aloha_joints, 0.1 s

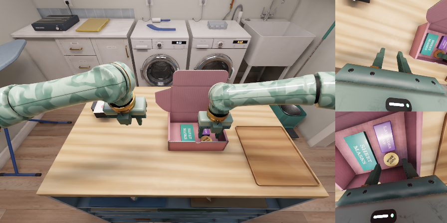R joints 96 33 -116 99 108 -76 88, 463 -166 59, 1 0 -100, -1 -100 0, 59. L joints 80 34 -78 117 105 -118 118, 447 117 166, 26 0 -97, 0 -100 0, 34. Torso joints 378. Base. Head 0 47. Camera 132 0 554, 68 0 -73, 0 -100 0
[1.392, 0.600, -1.364, 2.043, 1.827, -2.052, 2.062, 0.31, 1.678, 0.584, -2.018, 1.721, 1.883, -1.333, 1.532, 0.54, 0.378, 0.000, 0.000, 0.000, -0.001, 0.821]

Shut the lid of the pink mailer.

[1.392, 0.600, -1.364, 2.041, 1.827, -2.052, 2.062, 0.31, 1.704, 0.590, -2.013, 1.736, 1.915, -1.357, 1.539, 0.54, 0.378, 0.000, 0.000, 0.000, -0.001, 0.821]
